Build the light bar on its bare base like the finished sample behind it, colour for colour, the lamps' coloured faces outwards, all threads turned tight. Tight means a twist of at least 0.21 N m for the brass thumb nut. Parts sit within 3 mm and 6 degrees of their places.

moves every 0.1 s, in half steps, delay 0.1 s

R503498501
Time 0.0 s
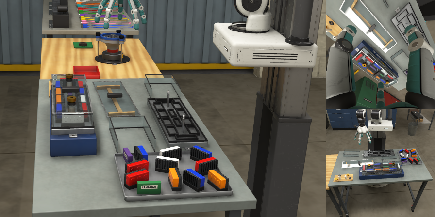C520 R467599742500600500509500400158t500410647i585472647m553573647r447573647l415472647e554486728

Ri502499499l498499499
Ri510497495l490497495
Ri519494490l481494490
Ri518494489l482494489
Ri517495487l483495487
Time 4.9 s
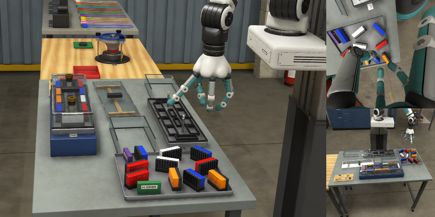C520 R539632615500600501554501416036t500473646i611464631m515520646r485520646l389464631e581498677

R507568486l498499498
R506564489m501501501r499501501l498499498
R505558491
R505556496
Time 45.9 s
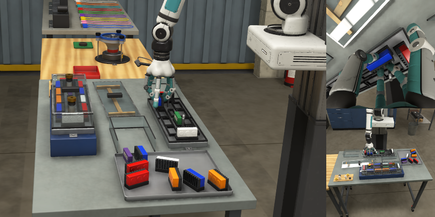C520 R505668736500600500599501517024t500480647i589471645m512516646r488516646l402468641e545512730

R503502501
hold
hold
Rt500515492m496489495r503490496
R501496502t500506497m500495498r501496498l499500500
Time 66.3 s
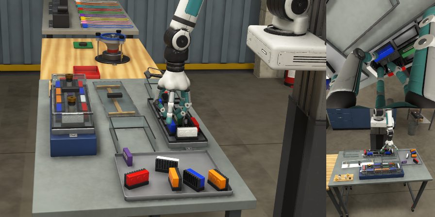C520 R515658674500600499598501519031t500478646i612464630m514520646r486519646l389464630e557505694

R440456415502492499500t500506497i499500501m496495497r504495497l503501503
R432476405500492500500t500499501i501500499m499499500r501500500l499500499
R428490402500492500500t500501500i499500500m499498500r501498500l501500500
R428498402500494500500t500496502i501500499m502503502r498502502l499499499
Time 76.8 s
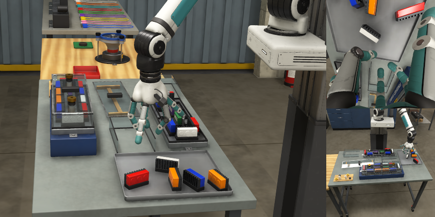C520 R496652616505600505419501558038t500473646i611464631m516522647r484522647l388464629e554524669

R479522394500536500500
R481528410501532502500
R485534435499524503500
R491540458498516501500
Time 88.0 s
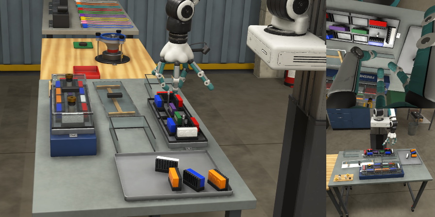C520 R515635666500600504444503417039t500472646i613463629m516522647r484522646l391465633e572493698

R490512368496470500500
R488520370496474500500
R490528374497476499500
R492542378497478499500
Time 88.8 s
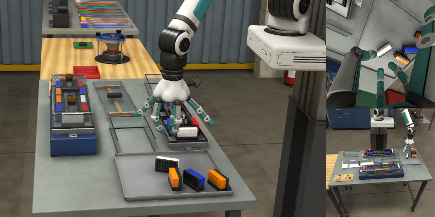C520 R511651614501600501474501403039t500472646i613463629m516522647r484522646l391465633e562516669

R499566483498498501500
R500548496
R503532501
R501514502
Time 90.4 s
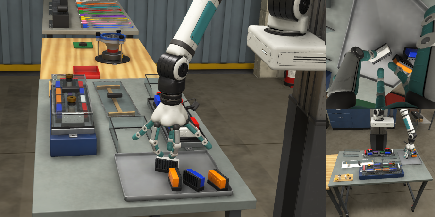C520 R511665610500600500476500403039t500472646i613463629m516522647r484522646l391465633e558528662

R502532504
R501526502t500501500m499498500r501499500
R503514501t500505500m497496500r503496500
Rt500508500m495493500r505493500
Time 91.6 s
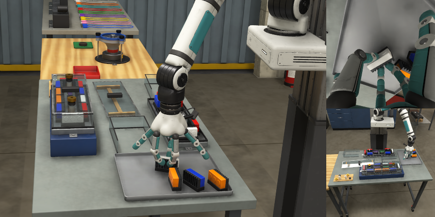C520 R511672611500600500476500403023t500480646i607465634m511516646r490516646l394465635e556533660

R503440507i494502505m493487493l504502503
R504420516500504500500i494502504l504501503
R507404538500510500500i494502504r506487493l505502503
R515402565501518497500i495502503m494487492l504501502
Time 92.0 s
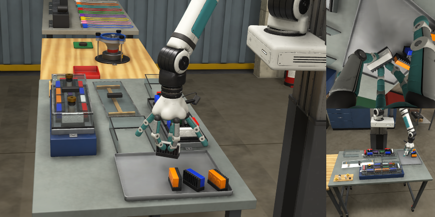C520 R511658613500600500473500404023t500480646i600468640m511516646r489516646l400467640e559524664

R520418594503528497500i495502503l502501501
R524440614505534496500i495501502l503501502
R527462625506538493500i496501502m494487493l504502502
R528478632506542493500i496501502r506487493l503501502
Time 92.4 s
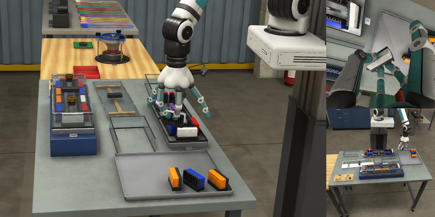C520 R515643634503600502453503412023t500479646i593470643m511516646r489516646l404469642e565507677

R528490634507546495500i496501502m495487493l502501501
R528496634509548496500t500517490r505487493l502501501
R528502634509548496500
R528510632510550498500
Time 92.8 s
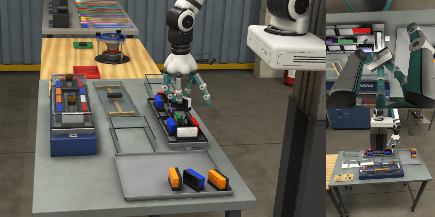C520 R521641662507600505426509433023t500479646i590471645m511516646r489516646l408470644e568498691

R527522630510554498500
R526536624510552498500l502500500
R523552605508546499500
R517564582508536499500
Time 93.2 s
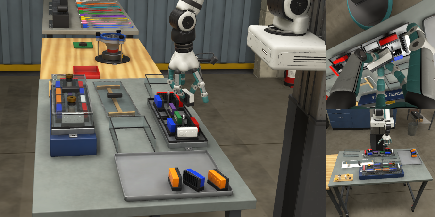C520 R527647689511599507407513466023t500479646i589471645m511516646r489516646l410471645e567495701

R511566552506522500500
R507562527503512501500
R505546511501506502500m496486493r504487493l500500501
R502530506
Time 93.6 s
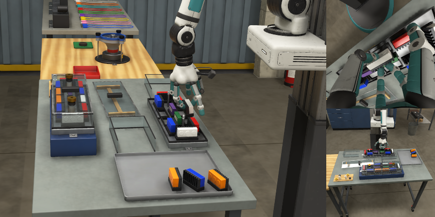C520 R529661699513599508403514482023t500479646i589471645m511516646r489516646l411471645e556503704

R502514504
R503504501
R503498501
hold
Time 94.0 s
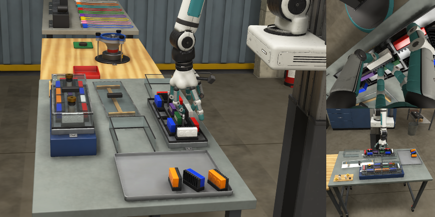C520 R529664699513599508403514482023t500479646i589471645m511515646r489516646l410471645e552506703

hold
R501500502499500503500
R500502500498500505500m496486493r503486494l499500499
R500506500500500504500
R500508500
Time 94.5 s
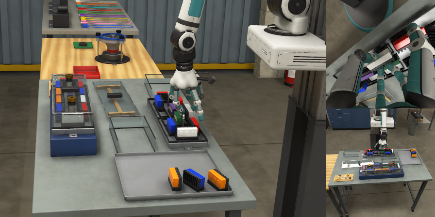C520 R528665699511599508402512482023t500479646i589471645m511515646r489516646l411471645e552506703

R499506498t500518490l501500500
R496502495
R499502498496500506500
R503504501490500513500
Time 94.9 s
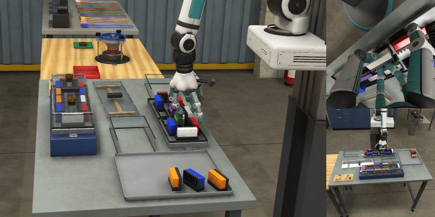C520 R528666698510599508402512482023t500479646i589471645m511515646r489515646l411471645e551507702

R506506504487500516500m498487494
R508508503488500518500
R506508504493500514500
R500498500500500500500
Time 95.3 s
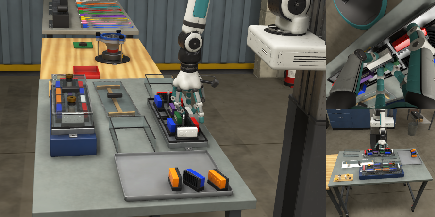C520 R529667699500600501402500481023t500479646i589471645m511515646r488515646l411471645e552505704

hold
hold
hold
hold
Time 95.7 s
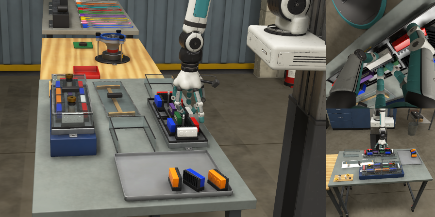C520 R529667699501600501402501481023t500479646i589471645m511515646r488515646l411471645e553505704

hold
hold
R500492500502500499500
R499486498505498496500m499486494
R499488498508498492500
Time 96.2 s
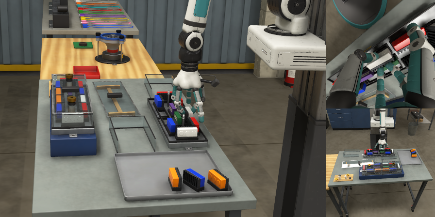C520 R529665698502600503402503481023t500479646i589471645m511515646r489515646l411471645e554504704

R497492499509498492500
R498496501508498494500
R501498502
hold
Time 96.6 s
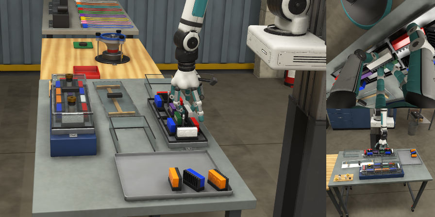C520 R528665698506599508402508480023t500479646i589471645m512515646r489515646l411471645e554505702

Rr502486493
R502498504499500498500
R500500504499502492500
R500500506499502487500
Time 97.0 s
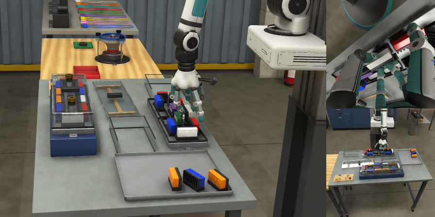C520 R528665698508599508402509480023t500479646i589471645m512515646r489515646l411471645e553505702

R502504504501502491500
R501506502
R499506498
R496502495
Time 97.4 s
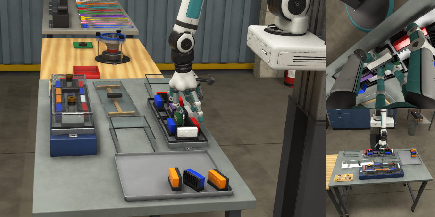C520 R528666699513599508403514481023t500479646i589471645m512515646r489515646l411471645e551507702

R499502498495500504500
R505502502490500513500
R509504505487500516500
R509506505489500515500
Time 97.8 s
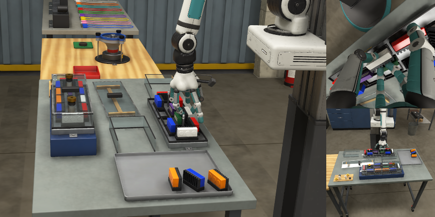C520 R528667698508600504402509481023t500479646i589471645m511515646r488515646l411471645e551507703

R508506508492500512500
R505506507
R504506505499500503500
hold
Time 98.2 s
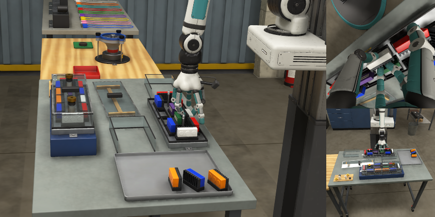C520 R529669699501600500402501481023t500479646i589471645m512515646r489515646l411471645e551506705

Rt500519489m500486494
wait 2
Rt500511495m499493497r501493497
R503498501t500501500m500499500r500499500
Rt500499500m501500500r499500500
R503498503m501500500r499500500
Rt500500499r499500499
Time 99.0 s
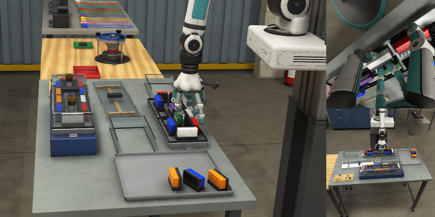C520 R529669699501600500402501481026t500477647i589471645m511516647r488516647l411471645e551507705

Rt500499500m501501500r499501500
Rt500496500m504503500r497503500
R503496503r497503500
R503482501t500498500m503503500
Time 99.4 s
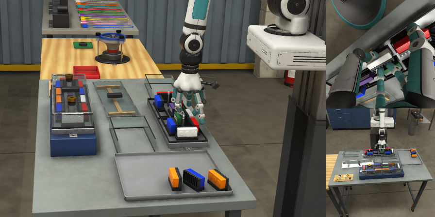C520 R529669699501600500402501481030t500475647i589471645m513518647r487517646l411471645e551506705

R504466498498496501500t500501500m500501500r499501500
R506452484500482500500t500500499i510497495m501502500r499502500l490497495
R506444467501464502500t500499500i513496492m501502500l487496492
R508450447501446502500t500499500i516495489r499502500l487496492
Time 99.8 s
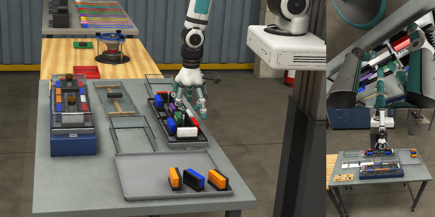C520 R530662698501600499403501475035t500474647i592470644m515520647r485520646l409470644e557501705

R513462434500432500500i512496491l488496491
R512472425500426500500i510497493l491497494
R514478425500424500500i507498495l493498495
R514484425502422499500l495498496
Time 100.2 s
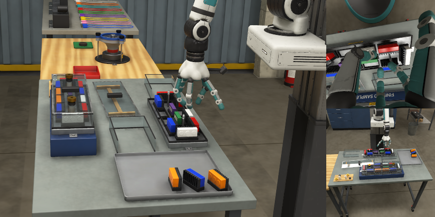C520 R532654684500600500425500434038t500473647i608465633m516522647r484522646l393465634e566496699

R513488423502422499500i502499498l497499497
R514492420500424500500
R514492420500424500500
R514494420500422500500i501500499l499500499
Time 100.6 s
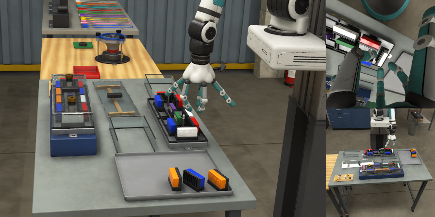C520 R535651667500600502475502403038t500473647i612463630m516522647r484522646l388464630e571496691

R514496420502422499500
R515498418502424499500i501500499
R514498416501424497500
R514498416501422497500
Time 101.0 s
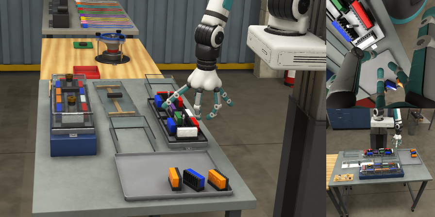C520 R537650648499600503532504405038t500473647i611464631m516522647r484522646l388464629e574499682

R513498414502422499500
R515500413502424499500
R517502412501424497500
R516504411501422497500
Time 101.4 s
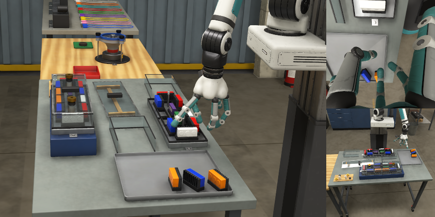C520 R540651629498600505579504439038t500473647i611464631m516522647r484522646l388464629e576503672

R516506409503422497500
R516510409503424497500
R516514411501424497500
R515520418501430497500
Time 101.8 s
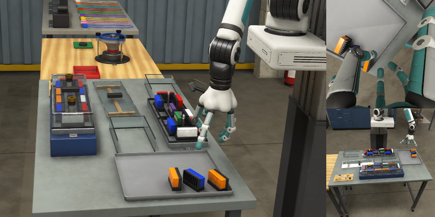C520 R543653609498600506600503493038t500473647i611464631m516522647r484522646l388464629e578511662

R512526425501438497500
R510536441501452497500
R509542459502466499500
R505538481500482500500
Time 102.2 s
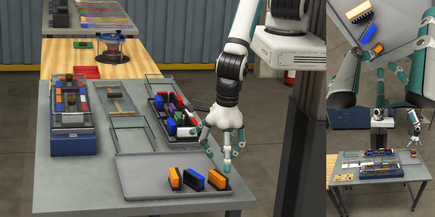C520 R546659593497600507592500538038t500473647i611464631m516522647r484522646l388464629e579522652

R502528495
R502514504
hold
hold
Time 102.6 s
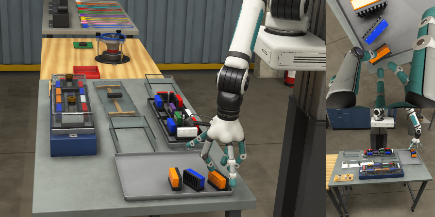C520 R546665590497600507589500546038t500473647i611464631m516522647r484522646l388464629e578528649

hold
R501514502
R501528502
R502532504
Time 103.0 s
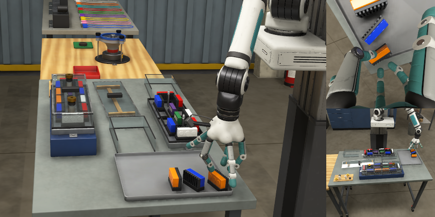C520 R547668590497600507589500545038t500473647i611464631m516522647r484522646l388464629e577530648

R501526502t500502500m498498500
R501514502t500505500m496496500r503497501
R503502501t500508500m495493500r505494501
R503498503t500505500m497495500r506491500
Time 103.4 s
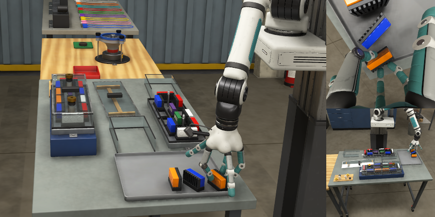C520 R546673590497600507589500545035t500475647i611464631m515520647r484521647l388464629e577532646

Rt500503500m496495500r503495500
Rt500504498m498497498r502497498
Rt500511494i499500500m495492495r505493495l503501503
Rt500517491i496501503m492488492r508488492l505502505
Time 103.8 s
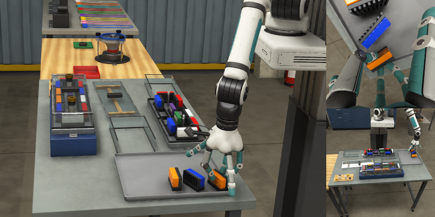C520 R547673590497600506589500545026t500478647i611464631m512517648r488517648l388464629e577532646

R501496502t500518489i494502505m491487491r509487491l506502505
R501480502t500518490i495502504m492487492r508487492l506502505
R502462504i497501502l506502505
R499438509i499501501m493486492r507487492l506502505
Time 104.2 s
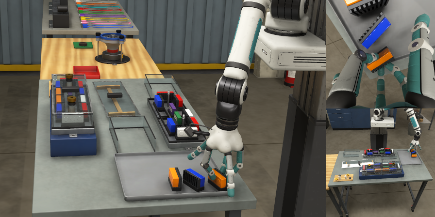C520 R546671590497600507589500545023t500480646i602467638m510516646r489516646l394466635e577531647

R495418519t500517491l506502504
R486404545501498497500i501500499l506502504
R477406575503500497500l506502503
R469422600503502497500m493486492l506502503
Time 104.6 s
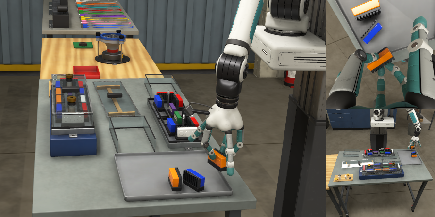C520 R545656594497600506589499546023t500480646i600468640m511516646r489516646l401468640e578519654

R463444618505502496500t500518490i497501502r506487493l506502503
R461462627504502494500i496501503m494486492l506502503
R460476630504504494500
R458488633505508496500i499500500
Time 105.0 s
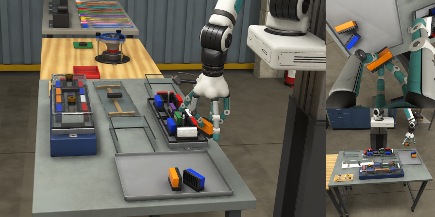C520 R537643618501600508589496545023t500480646i598469642m511516646r489516646l408470644e577505670

R458494633506510498500i503499498
R458498633505510496500
R458500633505512496500
R458506633506514498500r505486493
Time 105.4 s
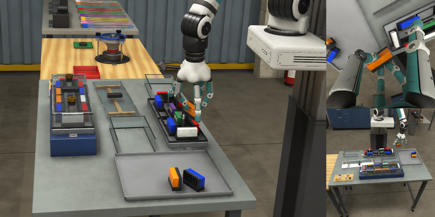C520 R528641647505599510592491539023t500480646i597469642m511516646r489516646l410471645e572499683

R458512633506516498500
R460522630507516497500
R460532626508516499500
R466548610506514500500
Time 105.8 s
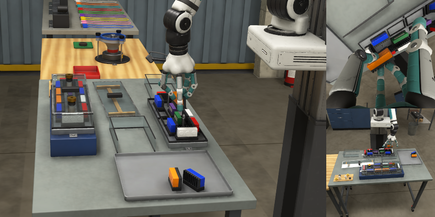C520 R519644675509599513595488527023t500480646i599468641m511516646r489516646l410471645e565498695

R473560590504510500500
R481566558504508500500m495485492
R490564533
R497550514
